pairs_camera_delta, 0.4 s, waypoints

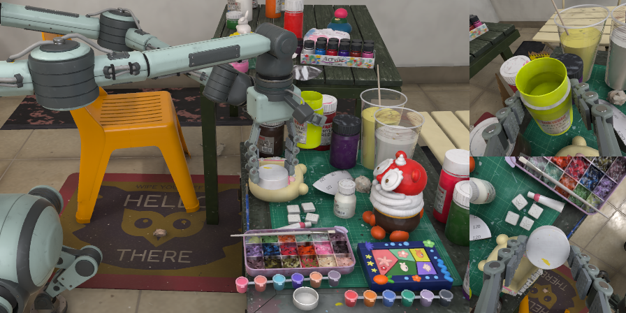R 70 23 1008, 1 87 49, -93 20 -32, 59. L 156 -92 1160, 75 19 64, 53 42 -74, 60. Camera 631, -1 -87 -50

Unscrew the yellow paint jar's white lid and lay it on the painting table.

R: position x=+2 y=+57 z=+31 rotation rx=+0.6 ry=+19.1 rz=+10.6 grip=-9 | L: position x=+4 y=+37 z=+23 rotation rx=+0.0 ry=-0.1 rz=-0.1 grip=-9
